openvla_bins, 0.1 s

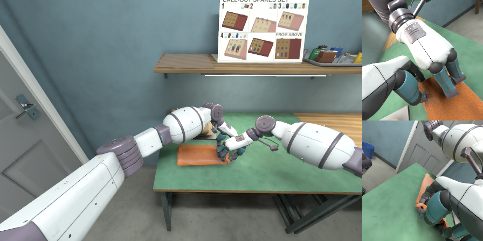R 247 203 726, -14 79 60, -99 -10 -10, 18, tips 22 43 150, 29 79 152, 6 83 153. L 251 150 794, -7 79 60, -100 -5 -5, 29, tips 21 -33 153, 30 -83 155, 6 -82 155. Base. Head 0 37. Camera 1403, 0 -80 -60

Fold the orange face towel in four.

127 128 128 128 127 130 23 128 129 128 128 126 128 128 127 128 126 128 128 128 128 128 46 128 126 128 128 129 128 128 129 128 128 128 128 128 128
